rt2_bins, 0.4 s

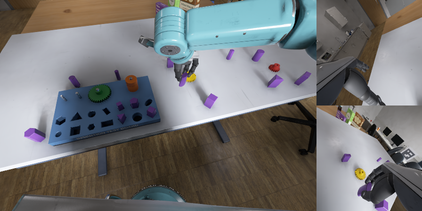R 539 -67 90, 1 0 -100, 75 -66 1, 22, tips 14 28 124, 21 64 125, 3 67 125. L 373 516 221, 0 0 -100, -44 -90 0, 96, tips 15 12 123, 21 -106 124, 4 -106 125. Camera 182 3 428, 55 3 -83, 5 -100 0

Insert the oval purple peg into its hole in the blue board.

0 88 190 126 128 128 145 236 128 128 128 128 128 128 128 128 128 128 128 128 128 128 128 0 128 128 128 128 128 128 128 128 128
